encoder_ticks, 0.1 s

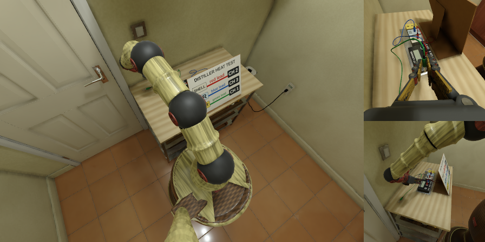R joints 0 49 23 62 -44 80 -48, 657 -193 164, -37 -69 -63, -91 39 10, 12. Torso joints 286. Base. Camera 32 154 957, 35 -27 -90, -60 -80 0
2052,2601,2305,2756,1545,2958,1500,12,286,0,0,2048

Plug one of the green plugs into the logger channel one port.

2040,2615,2324,2769,1465,3021,1573,0,286,0,0,2048
